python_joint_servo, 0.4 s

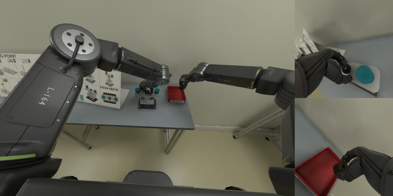R joints 102 40 -120 84 -108 39 -131, 646 -211 101, 0 0 -100, 99 15 0, 27, tips 12 18 104, 20 57 105, 6 58 105, -9 36 47, -18 35 43. L joints 112 0 -128 84 87 -79 129, 558 25 123, 0 0 -100, -66 -75 0, 39, tips 13 -14 105, 20 -65 106, 5 -65 105, -8 -34 55, -18 -33 50. Torso joints 706. Base. Head 3 49. Camera 133 3 553, 66 3 -75, 5 -100 0
right.servo_j([1.773, 0.697, -2.103, 1.466, -1.878, 0.682, -2.285])
right.gripper.move(0.027)
right.move_thumb(0.012, 0.018, 0.104)
right.move_index(0.020, 0.057, 0.105)
right.move_middle(0.006, 0.058, 0.105)
right.move_ring(-0.009, 0.036, 0.047)
right.move_little(-0.018, 0.035, 0.043)
left.servo_j([1.954, -0.002, -2.235, 1.467, 1.522, -1.371, 2.259])
left.gripper.move(0.039)
left.move_thumb(0.013, -0.014, 0.105)
left.move_index(0.020, -0.065, 0.106)
left.move_middle(0.005, -0.065, 0.105)
left.move_ring(-0.008, -0.034, 0.055)
left.move_little(-0.018, -0.033, 0.050)
torso.move(0.706)
base.move(0.000, 0.000, 0.000)
head.move(0.050, 0.850)

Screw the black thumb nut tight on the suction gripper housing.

right.gripper.move(0.012)
right.move_thumb(0.012, 0.033, 0.100)
right.move_index(0.019, 0.050, 0.103)
right.move_middle(0.005, 0.052, 0.103)
left.servo_j([1.953, -0.002, -2.235, 1.467, 1.523, -1.371, 2.258])
left.gripper.move(0.017)
left.move_thumb(0.013, -0.026, 0.105)
left.move_index(0.020, -0.054, 0.106)
left.move_middle(0.005, -0.053, 0.105)
left.move_ring(-0.008, -0.034, 0.056)
